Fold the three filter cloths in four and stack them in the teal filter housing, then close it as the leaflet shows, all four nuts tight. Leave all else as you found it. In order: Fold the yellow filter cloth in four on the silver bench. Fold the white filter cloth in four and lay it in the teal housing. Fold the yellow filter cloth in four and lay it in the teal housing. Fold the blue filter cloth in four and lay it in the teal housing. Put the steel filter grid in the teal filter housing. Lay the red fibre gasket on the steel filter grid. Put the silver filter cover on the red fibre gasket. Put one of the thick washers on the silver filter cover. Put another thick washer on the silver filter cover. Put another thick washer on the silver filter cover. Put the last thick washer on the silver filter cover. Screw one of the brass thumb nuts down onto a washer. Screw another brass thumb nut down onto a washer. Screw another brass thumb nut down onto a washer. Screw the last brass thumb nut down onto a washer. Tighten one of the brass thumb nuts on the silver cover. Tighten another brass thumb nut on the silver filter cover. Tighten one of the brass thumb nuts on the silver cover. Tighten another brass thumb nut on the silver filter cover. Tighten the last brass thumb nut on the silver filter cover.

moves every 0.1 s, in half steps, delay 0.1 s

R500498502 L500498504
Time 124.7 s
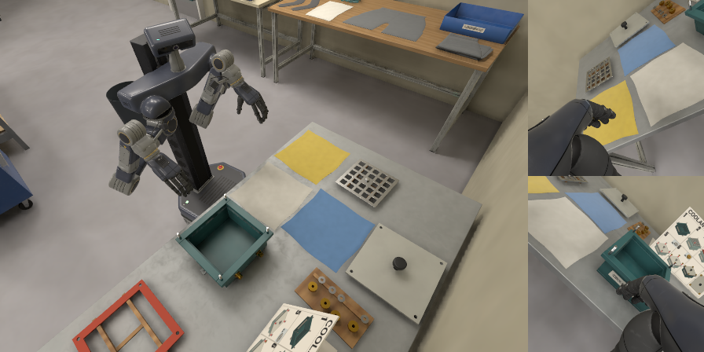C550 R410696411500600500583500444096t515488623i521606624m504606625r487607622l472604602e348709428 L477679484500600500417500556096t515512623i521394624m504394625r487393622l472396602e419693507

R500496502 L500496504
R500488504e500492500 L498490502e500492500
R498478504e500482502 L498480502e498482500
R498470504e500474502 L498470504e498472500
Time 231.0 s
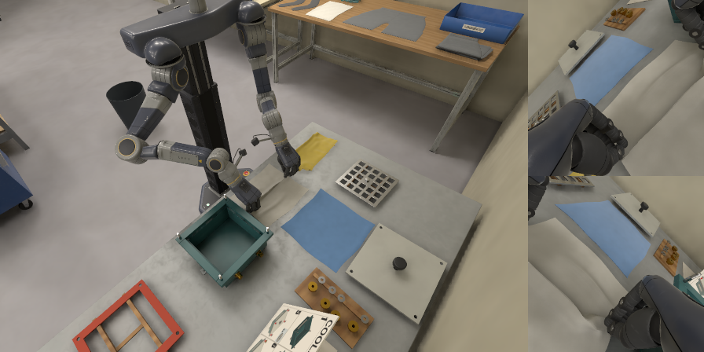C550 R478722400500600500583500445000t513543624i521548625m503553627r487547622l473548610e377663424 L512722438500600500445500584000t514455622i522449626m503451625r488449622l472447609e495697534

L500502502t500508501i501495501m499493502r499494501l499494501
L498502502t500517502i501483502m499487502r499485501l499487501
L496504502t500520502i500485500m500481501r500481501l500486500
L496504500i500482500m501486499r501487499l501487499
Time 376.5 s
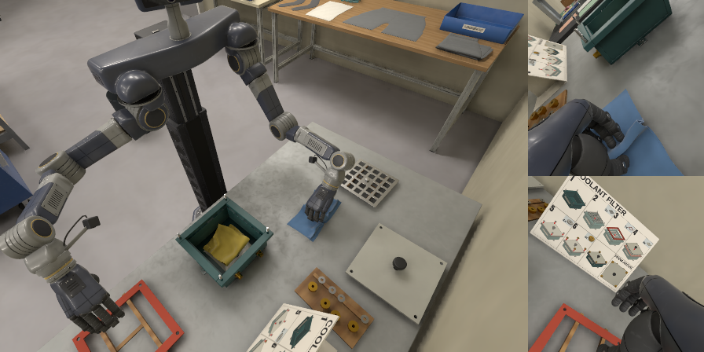C550 R398670298506600494572491431055t515512624i521582625m504582625r487582621l472584609e344643385 L536727391500600499569500572017t514471624i521439625m504440625r487443622l473440610e511682468

Lt501494500i500504500m500504500r500506500l500506500
L500508504t501494500i500504500m500504500r500506499l500506500
Lt500495500i500504500m500504500l500506499
L500510504t500494500i500504501m500504501
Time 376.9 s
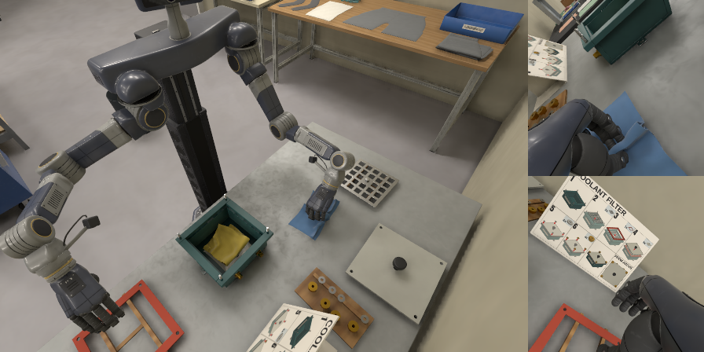C550 R398670298506600494572491431055t515512624i521582625m504582625r487582621l472584609e344643385 L536727391500600499569500572006t515465625i521444625m504446625r487451622l472448610e511682468

Lt500493499i500504500m500504500
L500510506t500496499i500506499m500505500
L500508506t500496499i500506499
Lt501488496i499506498m500503498
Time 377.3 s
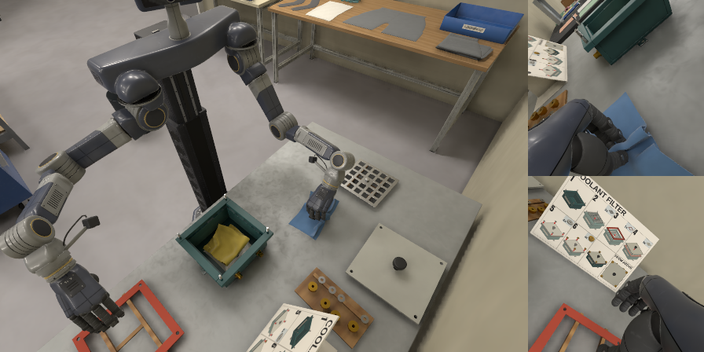C550 R398670298506600494572491431055t515512624i521582625m504582625r487582621l472584609e344643385 L536727391500600499569501572002t515465625i521448626m504449626r487452621l472451609e511682468

Lt502478493i499509496m501504497
L500510506t503472490i498512495m501506497
hold
hold
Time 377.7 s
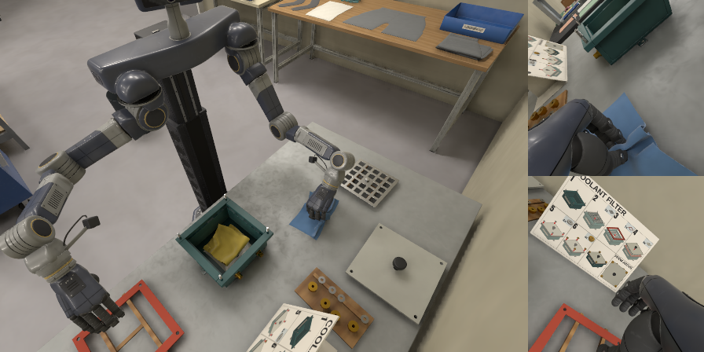C550 R398670298506600494572491431055t515512624i521582625m504582625r487582621l472584609e344643385 L536727391500600499569501572000t515463625i521448626m504449626r487452621l472451609e511682468

hold
R502500502 L502508504i501514494
hold
hold
hold
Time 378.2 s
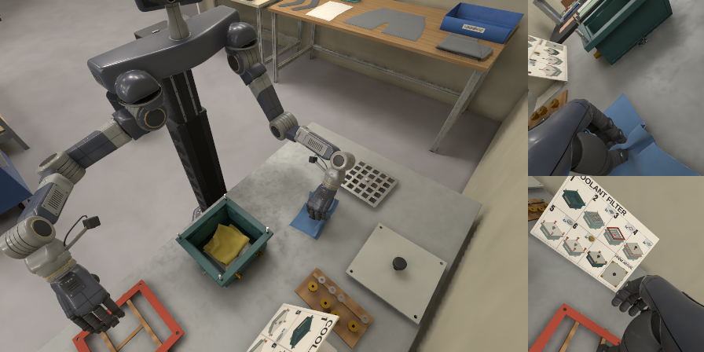C550 R398670298506600494572491431055t515512624i521582625m504582625r487582621l472584609e344643384 L536726391500600499569501572000t516463625i523447626m504448626r487452621l472451609e511682468

hold
L500500506
L500492506
L500478504
L500464504
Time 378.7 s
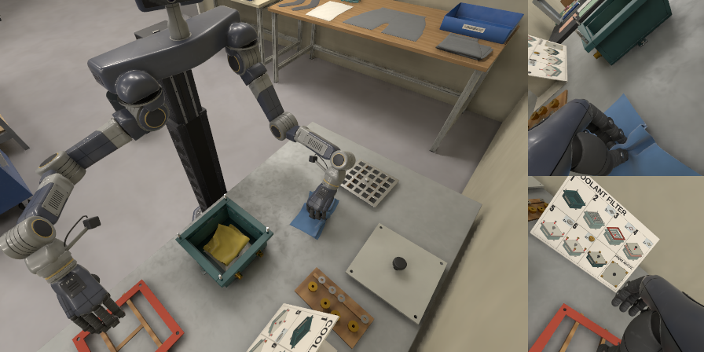C550 R399670297506600494572491431055t515512624i521582625m504582625r487582621l472584609e344643385 L536726392500600500569500572000t516463625i524448626m504448626r487452621l472451609e511682468

L500456504
L498454504
L498454502
L500454502
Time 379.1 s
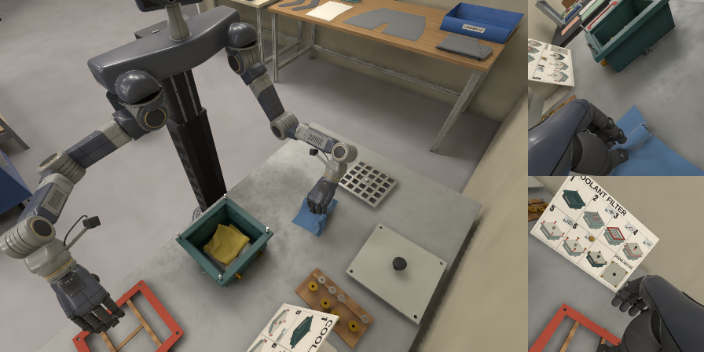C550 R398670298506600494572491431055t515512624i521582625m504582625r487582621l472584609e344643385 L536716392500600500569500572000t516463625i524448626m504448626r487452621l472451609e512681468

L500454502
L500454504
L500454504
L498456504
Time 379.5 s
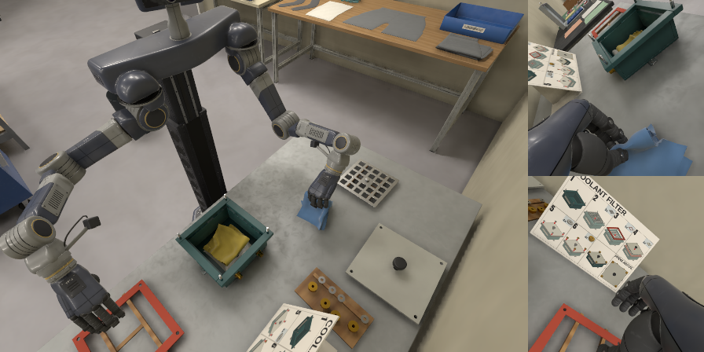C550 R399670297506600494572491431055t515512624i521582625m504582625r487582621l472584609e344643385 L536706392500600500569500572000t516463625i524448626m504448626r487452621l472451609e514679466

L494456504
L490456504
L488460506
L488464506
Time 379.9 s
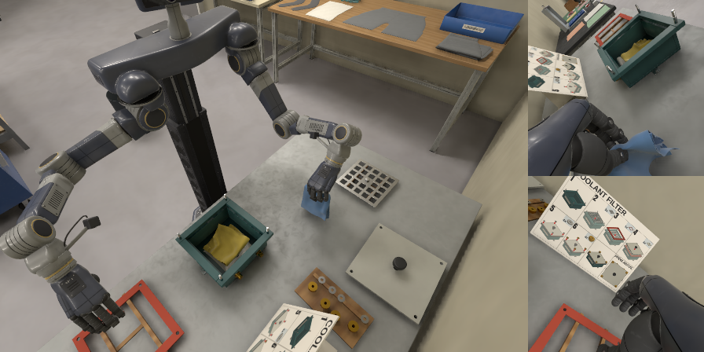C550 R399670298506600494572491431055t515512624i521582625m504582625r487582621l472584609e344643385 L534697392500600500569500572000t516463625i524448626m504448626r487452621l472451609e515677465

L490472506
L494480504
L496490504
hold
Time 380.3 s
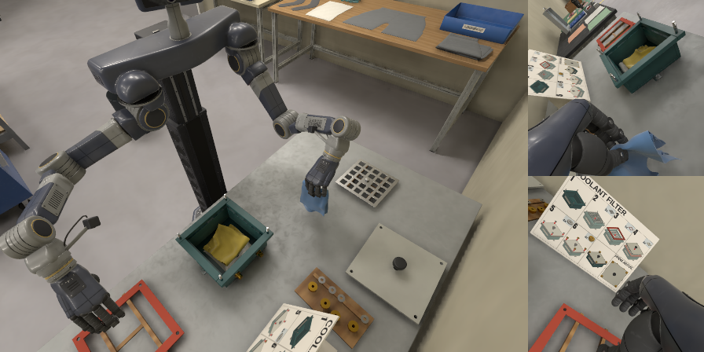C550 R398670298506600494572491431055t515512624i521582625m504582625r487582621l472584609e344643385 L533692393500600500569500572000t516463625i524448626m504448626r487452621l472451609e515676464

hold
hold
hold
hold
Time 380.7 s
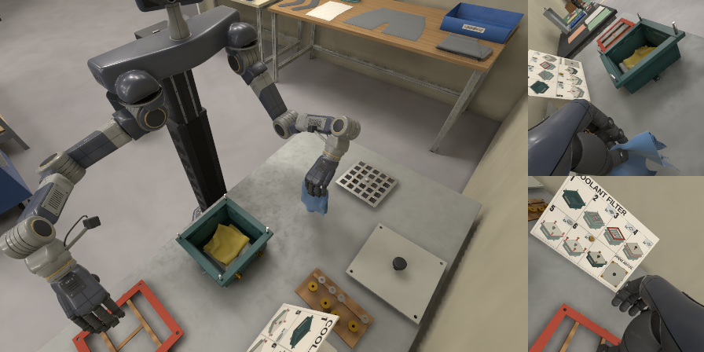C550 R399670298506600494572491431055t515512624i521582625m504582625r487582621l472584609e344643385 L532692393500600500569500572000t516463625i524448626m504448626r487452621l472451609e515676464

L502500504
hold
L502498504
hold
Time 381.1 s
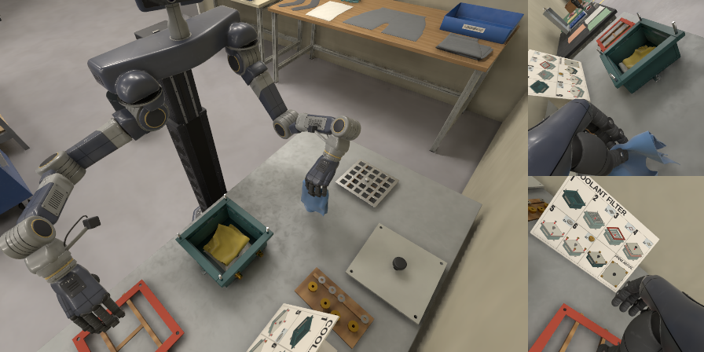C550 R399670298506600494572491431055t515512624i521582625m504582625r487582621l472584609e344643385 L533692393500600500569500572000t516463625i524448626m504448626r487452621l472451609e515676464

hold
hold
hold
hold
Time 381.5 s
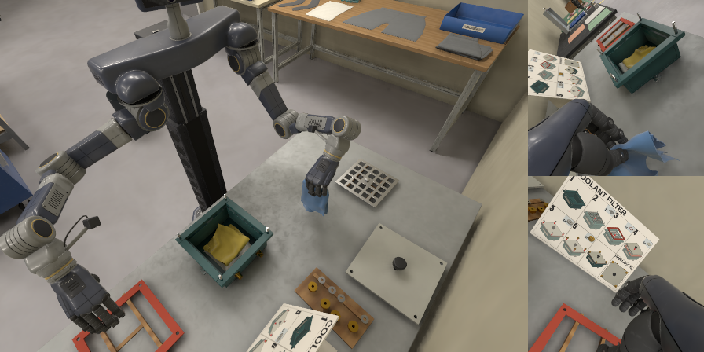C550 R399670298506600494572491431055t515512624i521582625m504582625r487582621l472584609e344643385 L533692393500600500569500572000t516463625i524448626m504448626r487452621l472451609e515676464

hold
hold
hold
hold
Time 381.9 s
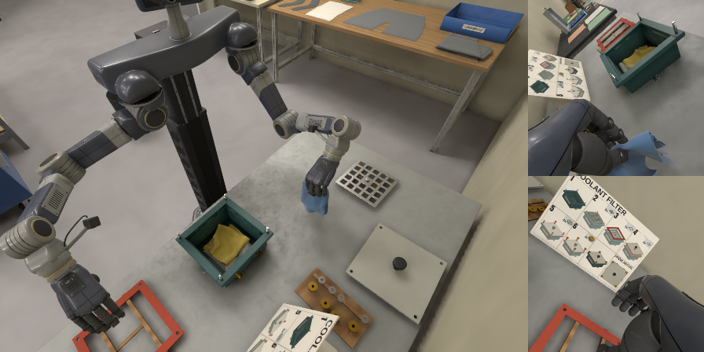C550 R399670298506600494572491431055t515512624i521582625m504582625r487582621l472584609e344643385 L533692393500600500569500572000t516463625i524448626m504448626r487452621l472451609e515676464

hold
hold
L488496508
L476492513
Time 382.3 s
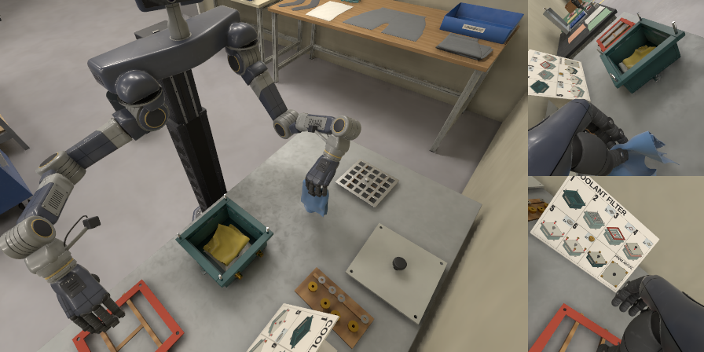C550 R399670298506600494572491431055t515512624i521582625m504582625r487582621l472584609e344643385 L533692393500600500569500572000t516463625i524448626m504448626r487452621l472451609e515676464

L463486517
L451484518500500502500
L443484518498500502500
L439484516498500502500
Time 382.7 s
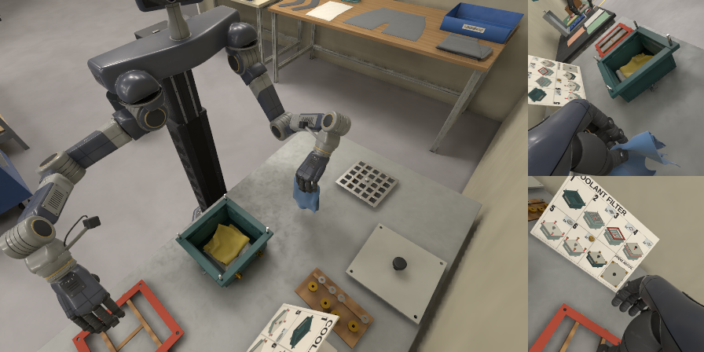C550 R398670298506600494572491431055t515512624i521582625m504582625r487582621l472584609e344643385 L524689396499600499569501572000t516463625i524448626m504448626r487452621l472451609e512680465

L436484513498500502500
L434486511
L436490509498500504500
L436492505
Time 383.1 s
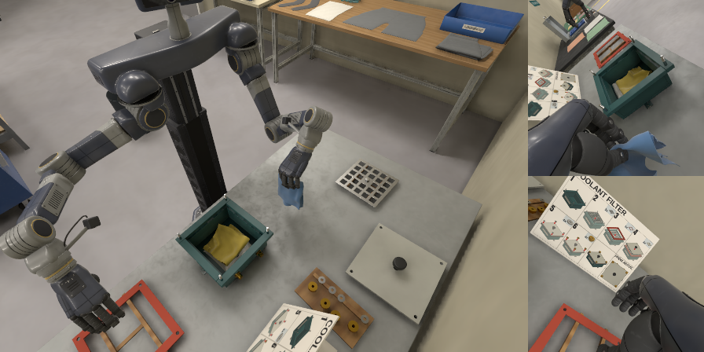C550 R399670298506600494572491431055t515512624i521582625m504582625r487582621l472584609e344643385 L510686398499600498569502572000t516463625i524448626m504448626r487452621l472451609e506684467

L432492501498500504500
L430494499496500504500
L434494493
L437496484498500502500
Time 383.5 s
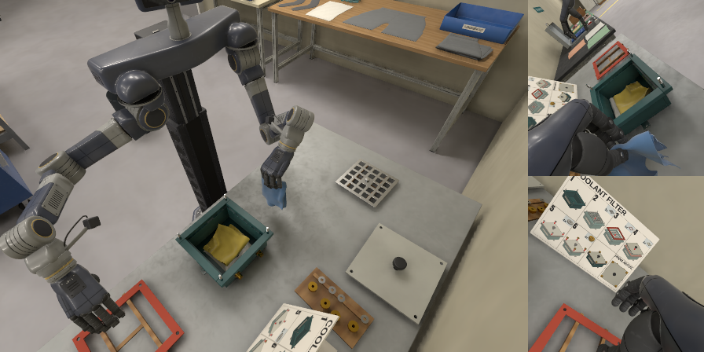C550 R399670298506600494572491431055t515512624i521582625m504582625r487582621l472584609e344643385 L495685398496600496569506572000t516463625i524448626m504448626r487452621l472451609e500687468

L447500478
L459504474
L469506477
L479508483
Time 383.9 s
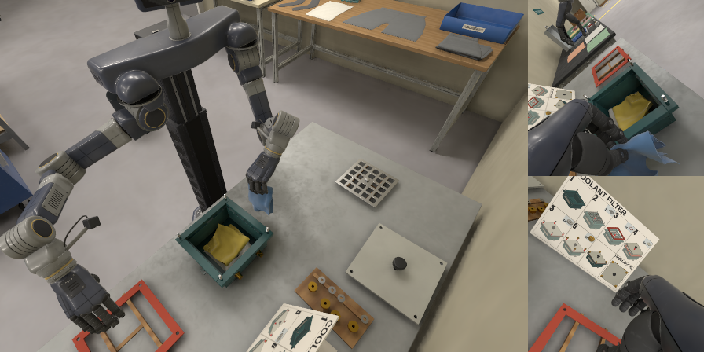C550 R398670297506600494572491431055t515512624i521582625m504582625r487582621l472584609e344643385 L484685392495600496569506572000t516463625i524447626m504448626r487452621l472451609e497687466

L490504492
hold
hold
hold
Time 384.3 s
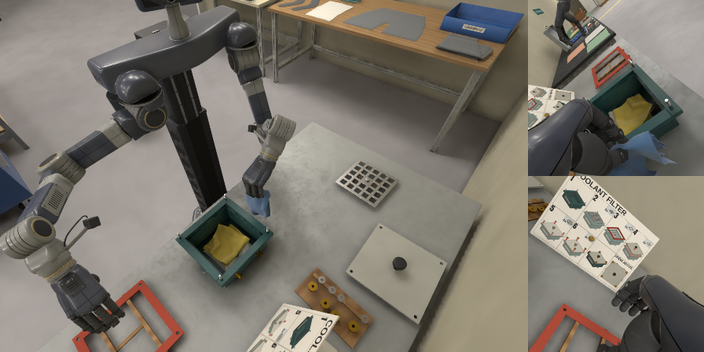C550 R399670298506600494572491431055t515512624i521582625m504582625r487582621l472584609e344643385 L482686390495600496569507572000t516463625i524447626m504448626r487452621l472451609e496687465

hold
L500500502
hold
hold
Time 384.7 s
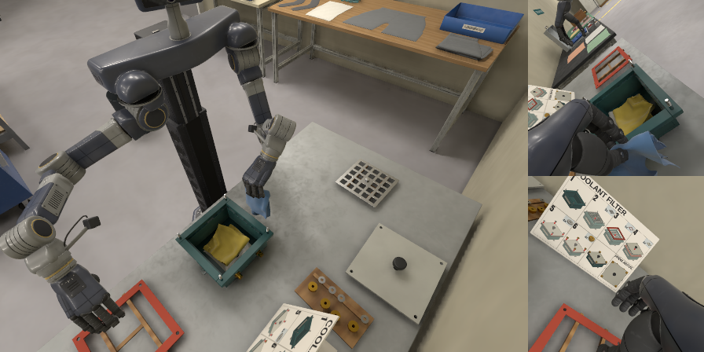C550 R399670298506600494572491431055t515512624i521582625m504582625r487582621l472584609e344643385 L482686390495600495569507572000t516463625i524447626m504448626r487452621l472451609e496687465

hold
hold
hold
hold
L496502500
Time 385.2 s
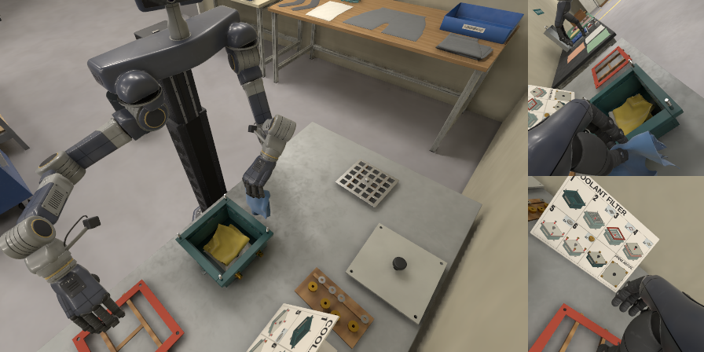C550 R399670298506600494572491431055t515512624i521582625m504582625r487582621l472584609e344643385 L482686390495600495569507572000t516463625i524447626m504448626r487452621l472451609e496687465

L492506494
L486510489
L483514487
L481518483
